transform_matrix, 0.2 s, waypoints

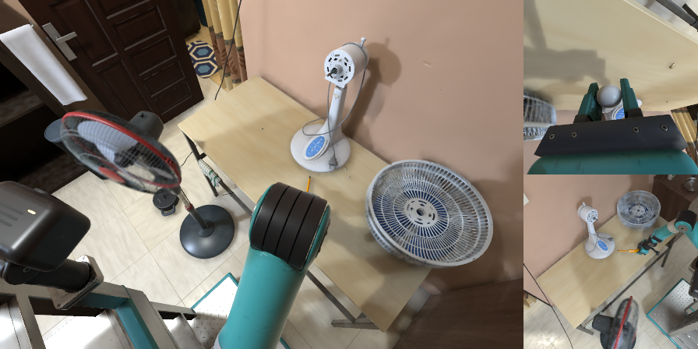R 641 87 812, 34 23 -91, -55 83 0, 31. Camera 359 -86 1589, 31 41 -86, 74 -67 -6
matrix: -0.764 -0.550 0.337 0.641 -0.502 0.835 0.226 0.087 -0.406 0.003 -0.914 0.812; gripper: 0.031

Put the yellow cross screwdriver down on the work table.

matrix: -0.794 -0.550 0.260 0.634 -0.523 0.835 0.171 0.084 -0.311 -0.001 -0.950 0.793; gripper: 0.027
